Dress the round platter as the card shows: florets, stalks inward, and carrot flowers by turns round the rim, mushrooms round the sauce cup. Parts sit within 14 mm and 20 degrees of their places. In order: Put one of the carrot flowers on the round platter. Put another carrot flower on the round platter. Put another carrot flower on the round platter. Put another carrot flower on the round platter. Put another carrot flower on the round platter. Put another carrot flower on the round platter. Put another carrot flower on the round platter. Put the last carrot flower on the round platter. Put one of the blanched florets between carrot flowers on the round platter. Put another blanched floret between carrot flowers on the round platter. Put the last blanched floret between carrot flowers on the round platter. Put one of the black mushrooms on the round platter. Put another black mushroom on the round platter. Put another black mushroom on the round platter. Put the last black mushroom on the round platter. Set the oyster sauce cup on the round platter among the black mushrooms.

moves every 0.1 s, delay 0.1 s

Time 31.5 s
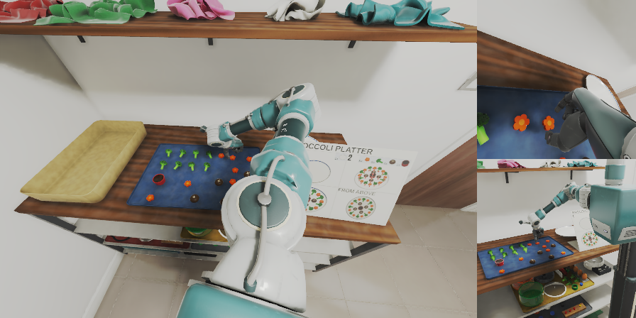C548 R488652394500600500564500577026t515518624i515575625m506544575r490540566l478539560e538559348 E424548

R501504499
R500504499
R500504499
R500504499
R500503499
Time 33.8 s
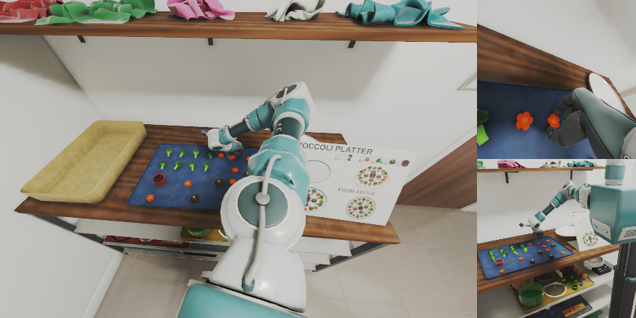C548 R488657394500600500564500577013t515526624i515566625m506544573r491540565l479539559e535559349 E424548

R500499499t500505499m500500497r500500497l500500497
R500495499m500500497r500500497
R501491499m500500497
R502485499500501500500m500500497r499501498l500501499
R504480499500503500500
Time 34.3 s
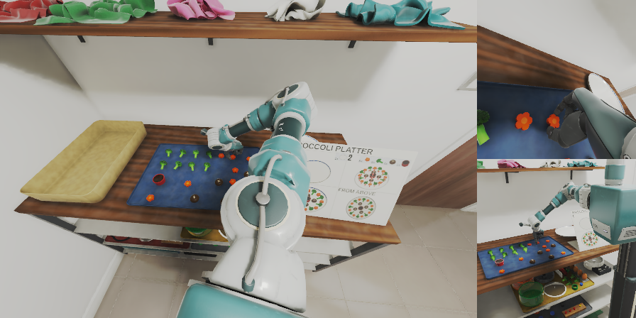C548 R488655394500600500564500577013t515527624i515566625m506544569r491540561l479539555e536559349 E424548

R510476499500507500500
R519476500500513500500
R529478501500520500500
R538482502500526500500t500506499i501495499r500501499l500500499e518503490
R547488502500531500500t500507499i501493499m500500499r500501498l500501498
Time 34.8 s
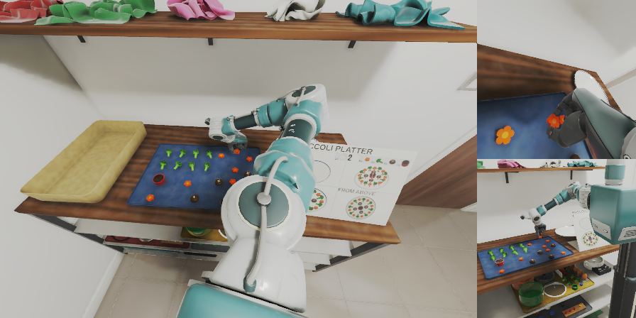C548 R498643395500600500580500560013t515527624i515566625m507544567r490541560l479540555e546559344 E424548

R552494503500535499500t500508498i501492498m500501498
R553498503500536499500t501506499i501493499r500501498l500501498
R553499503500536500500t501508498i501492498m500501498r500501498
R553499503500536500500t501506499i501494499e507505495
R553499503500536499500t500504499i500496499e504508497
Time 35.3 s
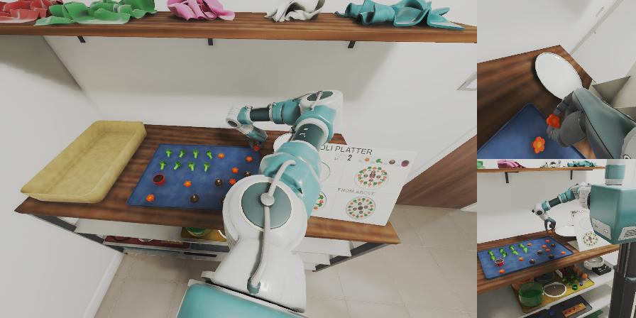C548 R525641397499600500600501501013t515527624i515566625m507545564r490542557l478541552e553560340 E424548

R552500503500535499500m500499501r500500501l501499501
R550499503500534499500m500499502r500499502
R542499502500529500500
R533499501501523500500t501506499i501494499
R523499500501516499500t500507498i501493498m500500499r500501499l500501500
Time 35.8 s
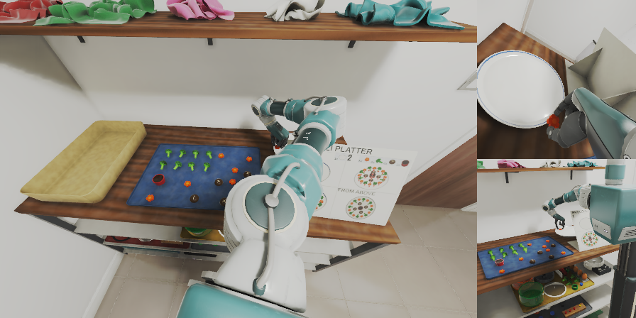C548 R550641399499600500583500445013t515527624i515566625m507544566r490542558l479540553e553563339 E424548

R514499500500510499500t500504499i501496499
R505499499m500500501r500501500
Rr500499501l500499501
hold
hold
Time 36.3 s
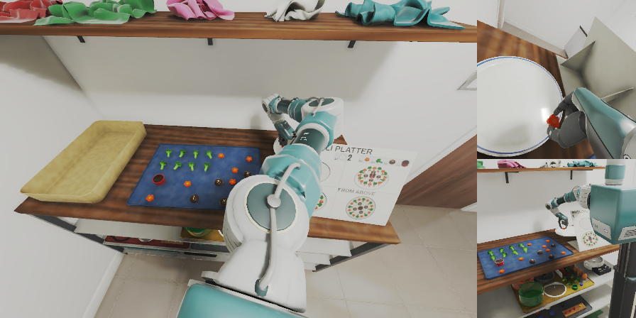C548 R555641399500600500576500435013t515527624i515566625m507544566r490542559l478540553e552564339 E424548

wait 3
R498499498
hold
R499499498500501500500
hold
hold
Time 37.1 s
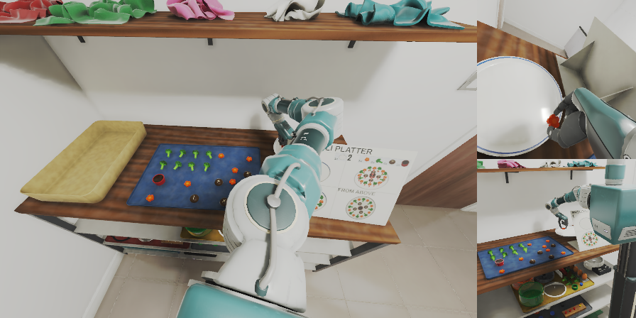C548 R555641399500600500575500434013t515527624i515566625m507544566r490541559l478540554e552564340 E424548

Re494496504
R499499499e491490506
R499498499e490486506
Re490486507
R500498499e490488508
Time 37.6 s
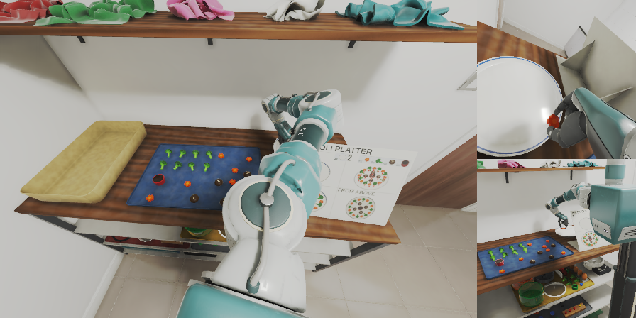C548 R555641399500600500575500434013t515527624i515566625m507544566r490541559l478540554e550559341 E424548

Re486485508
Re486486508
R499498499501500500500
hold
Rt501505499m500500501
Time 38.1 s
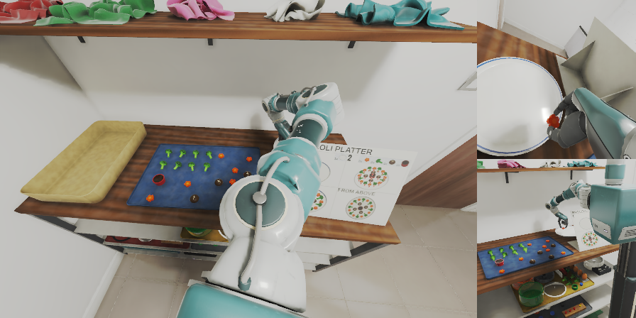C548 R555641400500600501575500434013t515527624i515566625m507544566r490541559l478540554e549556342 E424548

hold
hold
R499494498
R499487498
R499478498
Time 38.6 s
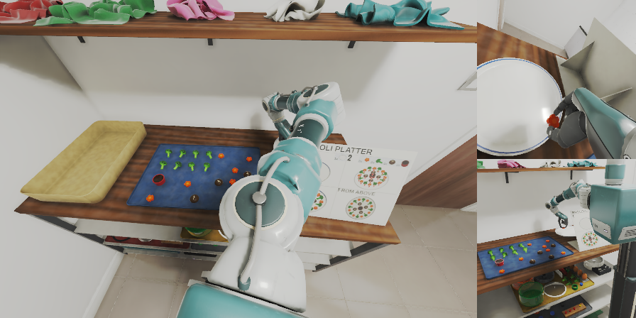C548 R555638400500600501575500434013t515527624i515566625m507544567r490541559l478540554e550556341 E424548

R499472498
R499468497
R499468498499500500500t501506499i500495499
R499470498t501507499i500494499m500500499r500501499
R499476498t501508498i501493498m500501498l501501499e498489500
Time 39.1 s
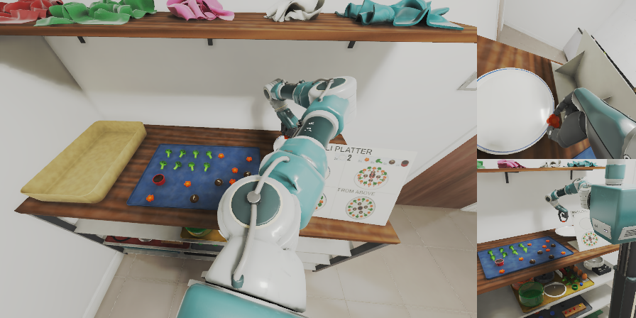C548 R555623400500600500576500435012t516527624i515567625m507544567r490542559l478540554e554550338 E424548

Rt501509498i502491498m500500497r500501498l501501498e496491501
R499502499t500507498i501492498m500501497
R499515499t500503499i500496499m500500499
R499524498m500500501r500500501l500500501
R499531498t500504499m500500502
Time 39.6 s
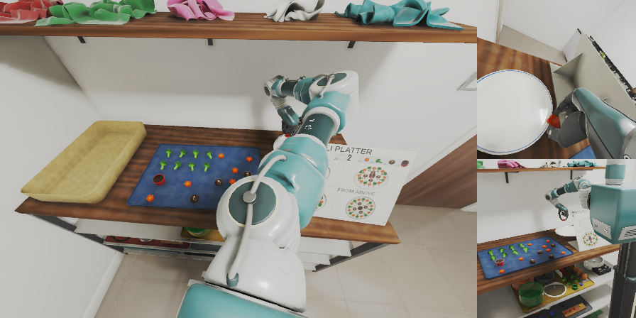C548 R555624399500600500576500434013t516527624i515566625m507545564r490542557l479541552e553549339 E424548

R498534498m500500502
R499535499t500507499i501495499
R499535499i501493499m499500500
R499532499t500509498i501492498m500500498r499500499l500500499
R499527498t501509498i501490498r499500498
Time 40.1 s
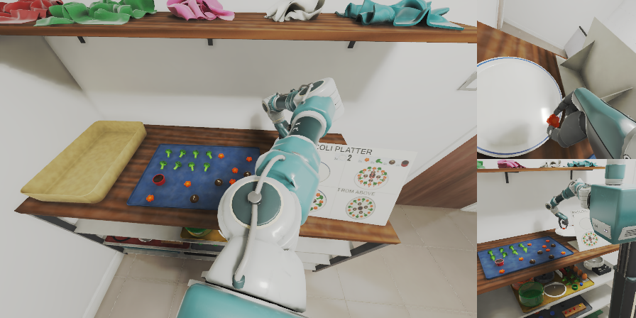C548 R555643399500600499575500434012t515528624i515566625m506544565r490542558l478541553e548554343 E424548

R499519498t501510497i501490497r500501498
R499512498m500501499l500501499
R499505498i502491498
Rt500506499i501495499
Rt500505499m500499501r500499501l501499501
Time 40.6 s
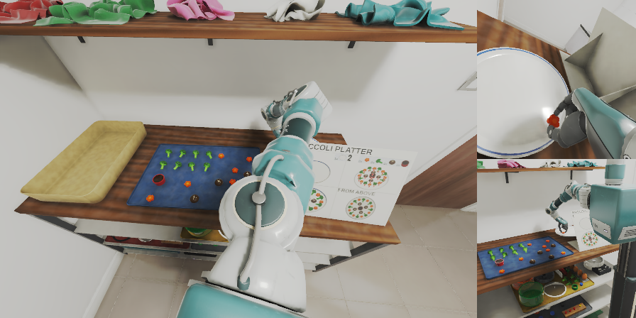C548 R555651399500600500575500434012t516528624i515566625m507545563r490543556l478542551e542558346 E424548

Ri500495499m500499502r500499502l501499502
Rm500499503
Rr500499502
hold
R499498496
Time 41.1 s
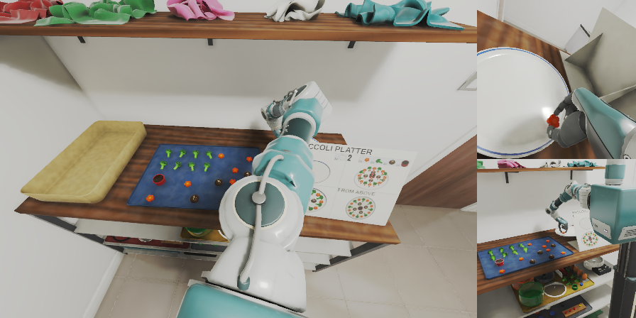C548 R555651399500600500575500434012t515528624i515566625m507544566r490542559l479541553e542558346 E424548

hold
hold
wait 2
R500501498
R500503498
R500504499
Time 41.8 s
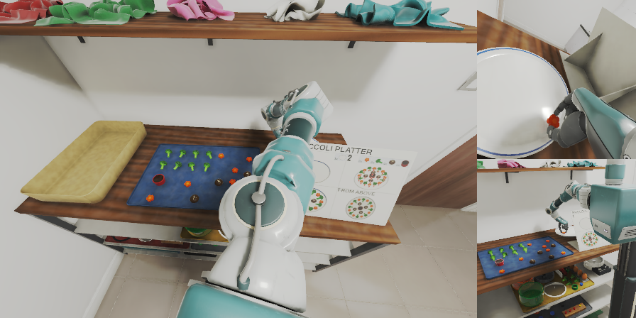C548 R555652399500600499575500434012t515528624i515566625m507544566r490541559l479541553e542558346 E424548

R499504499
R499503498
R499503497
R499502497
R499502497
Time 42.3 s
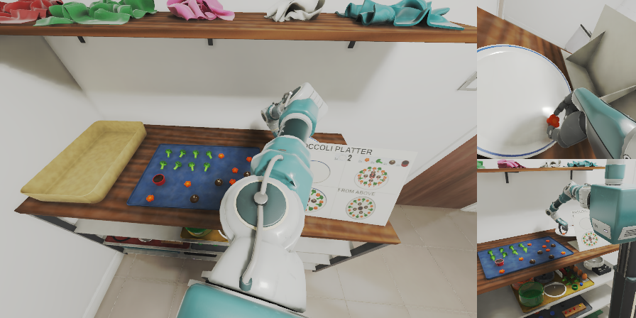C548 R555654399500600499575500434012t515528624i515566625m507544566r490541559l479541553e540559347 E424548

R500502497
R499502497501499500500
R499501497
R499501497e490501505
R499502497e486501507
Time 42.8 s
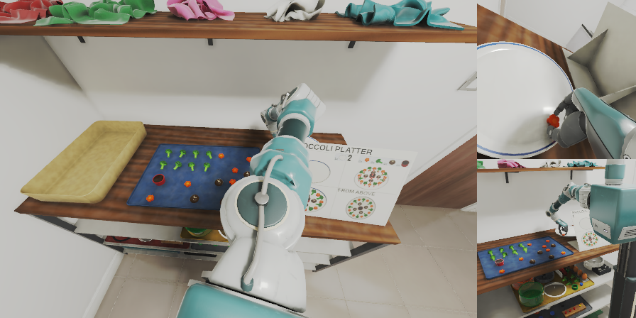C548 R555657399500600500576500435012t515528624i515566625m507544566r490541559l479541553e538560348 E424548

R499502497
R499497498t500506499i501494499m500500501
hold
R500498497m500501500r499501499
R499498496
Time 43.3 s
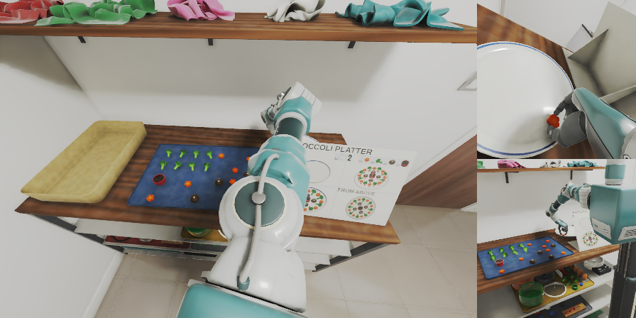C548 R555657400500600500576500435012t515528624i515566625m507544566r490541559l479541553e537559348 E424548

Rm500500499
hold
Rt500504499i501496499
Rt500501500i500499500
R499497496t500499500i500501500
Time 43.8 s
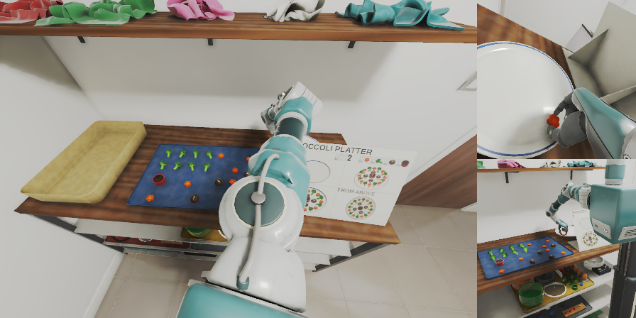C548 R555657399500600500576500435013t515527624i515567626m507544565r490542558l478541553e537559348 E424548

R499496496t500498500i500502500
R500495497t500498500i500502500
R500493497t500497500i500503500e496498503
R499489497t500494500i500506500m500500503r500500502l500500501e498495502
R498484496m500500505r500498503l501498503
